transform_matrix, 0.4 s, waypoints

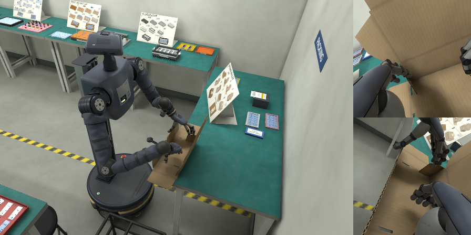R 458 -113 846, -5 8 -100, 23 97 6, 75, tips 15 2 125, 21 92 125, 4 92 125, -13 93 122, -28 95 107. L 457 59 869, 13 -20 -97, -99 -12 -11, 96, tips 13 29 112, 21 -106 124, 6 -128 112, -13 -111 119, -28 -108 100. Base. Camera 774 -1025 1956, -23 73 -65, 94 34 5
right matrix: -0.973 0.226 -0.049 0.458 0.222 0.972 0.077 -0.113 0.065 0.064 -0.996 0.846; gripper: 0.075; thumb: 0.015 0.002 0.125; index: 0.021 0.092 0.125; middle: 0.004 0.092 0.125; ring: -0.013 0.093 0.122; little: -0.028 0.095 0.107
left matrix: 0.091 -0.987 0.129 0.457 -0.973 -0.116 -0.198 0.059 0.211 -0.108 -0.972 0.869; gripper: 0.096; thumb: 0.013 0.029 0.112; index: 0.021 -0.106 0.124; middle: 0.006 -0.128 0.112; ring: -0.013 -0.111 0.119; little: -0.028 -0.108 0.100
base: 0.000 0.000 0.000

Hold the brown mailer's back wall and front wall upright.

right matrix: -0.963 0.260 -0.065 0.459 0.254 0.963 0.095 -0.120 0.088 0.075 -0.993 0.847; index: 0.021 0.091 0.125; middle: 0.004 0.093 0.125; ring: -0.013 0.094 0.122
left matrix: 0.096 -0.989 0.111 0.458 -0.973 -0.117 -0.199 0.059 0.209 -0.089 -0.974 0.863; thumb: 0.015 0.028 0.113; index: 0.021 -0.105 0.124; middle: 0.004 -0.120 0.116; ring: -0.013 -0.111 0.120
